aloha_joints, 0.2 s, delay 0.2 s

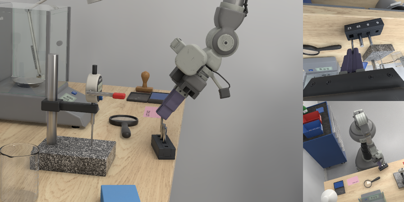R joints 4 45 8 125 -9 -24 -6, 538 55 90, 57 16 -81, -27 96 0, 4. Torso joints 276. Camera 466 1254 415, 8 -97 -24, -99 -10 7
[0.064, 0.783, 0.132, 2.176, -0.162, -0.427, -0.103, 0.05, 0.276]

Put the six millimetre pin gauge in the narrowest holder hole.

[0.011, 0.660, 0.136, 2.212, -0.110, -0.345, -0.086, 0.00, 0.276]
